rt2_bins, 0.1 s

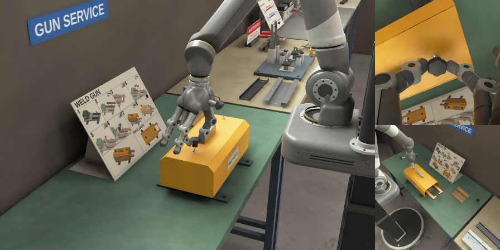R 436 96 192, 3 7 -100, 52 85 8, 26, tips 0 -27 175, 30 95 176, 0 23 177, -30 99 175. Base. Camera 20 1340 851, 30 -85 -42, -94 -34 0

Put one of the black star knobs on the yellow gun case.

0 128 128 127 126 128 128 235 128 128 128 128 128 128 128 128 128 128 128 128 128 128 128
